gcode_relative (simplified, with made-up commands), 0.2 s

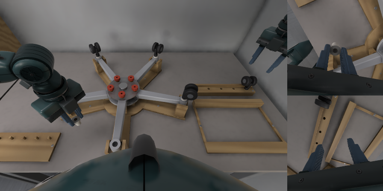R 532 -447 216, 0 0 -100, -82 -57 0, 54. L 331 219 157, 0 0 -100, 84 -54 0, 24. Base. Head 0 49. Camera 107 0 527, 65 0 -76, 0 -100 0

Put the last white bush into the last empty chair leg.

T2 G91 G1 X-16.7 Y-46.9 Z-0.2 A0.1 B0.0 C-1.6 S13.1
